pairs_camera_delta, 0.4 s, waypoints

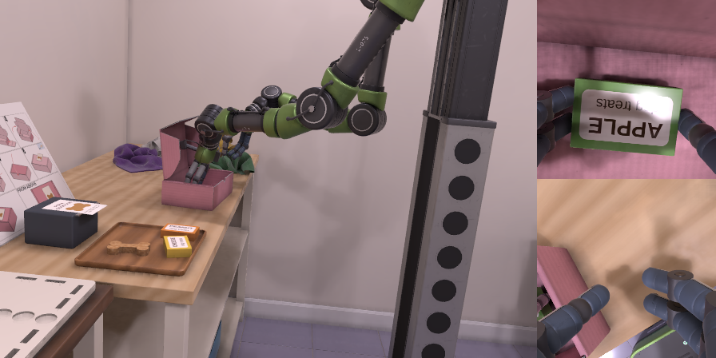R -132 -90 1694, -48 86 18, 55 13 83, 26, tips 0 -22 146, 12 21 147, -12 21 147. L -226 25 1521, -35 90 26, 18 -21 96, 75, tips 0 46 145, 12 -46 147, -12 -46 146. Base. Camera 414, 8 -97 -22

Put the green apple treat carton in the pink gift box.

R: position x=+1 y=+0 z=+0 grip=-1 thumb thumb_x=+0 thumb_y=+0 thumb_z=+0 index index_x=+0 index_y=+0 index_z=+0 middle middle_x=+0 middle_y=+0 middle_z=+0 | L: position x=-3 y=+7 z=+1 rotation rx=+0.2 ry=+0.1 rz=-0.3 grip=+8 thumb thumb_x=+0 thumb_y=+5 thumb_z=+0 index index_x=+0 index_y=-5 index_z=+0 middle middle_x=+0 middle_y=-5 middle_z=+0 | base forward=+0 left=+0 turn_left=+0.0
